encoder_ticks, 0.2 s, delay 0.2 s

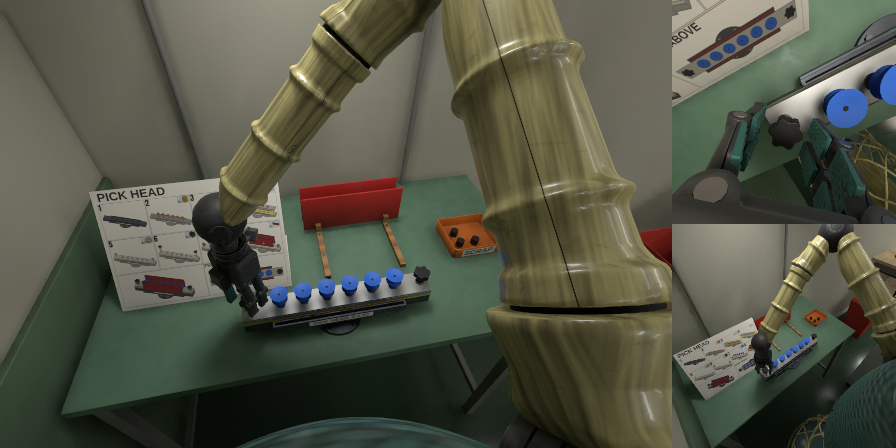R joints 127 14 40 122 110 41 138, 566 -1 974, -1 0 -100, -82 -57 0, 51. Torso joints 724. Base. Head -22 44. Camera 127 -31 1576, 67 -27 -70, -37 -93 0
3496,2202,2504,3440,3300,2515,3614,51,724,0,0,2048,1797,2549

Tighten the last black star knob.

3446,2257,2563,3441,3237,2587,3083,51,724,0,0,2048,1798,2549
